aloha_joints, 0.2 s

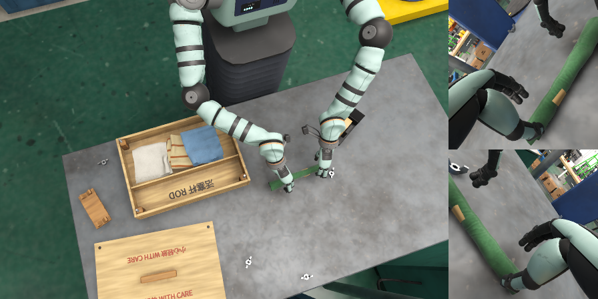R joints 56 24 -53 66 53 -65 54, 608 -80 899, 0 0 -100, 97 26 0, 50, tips 13 8 105, 17 71 105, 4 70 105. L joints 94 24 -125 67 69 -27 90, 600 61 899, 0 0 -100, -97 26 0, 42, tips 13 -12 104, 18 -67 105, 3 -67 105. Torso joints 336. Base. Camera 798 -375 2091, -29 11 -95, 31 95 1
[1.638, 0.411, -2.178, 1.175, 1.205, -0.471, 1.568, 0.52, 0.013, -0.012, 0.104, 0.018, -0.067, 0.105, 0.003, -0.067, 0.105, 0.978, 0.425, -0.920, 1.152, 0.924, -1.133, 0.941, 0.61, 0.013, 0.008, 0.105, 0.017, 0.071, 0.105, 0.004, 0.070, 0.105, 0.336, 0.000, 0.000, 0.000]

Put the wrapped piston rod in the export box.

[1.614, 0.399, -2.175, 1.152, 1.190, -0.465, 1.568, 0.52, 0.012, -0.012, 0.104, 0.018, -0.067, 0.105, 0.003, -0.067, 0.105, 0.972, 0.412, -0.925, 1.123, 0.908, -1.105, 0.928, 0.61, 0.013, 0.009, 0.105, 0.017, 0.071, 0.105, 0.003, 0.071, 0.105, 0.336, 0.000, 0.000, 0.000]
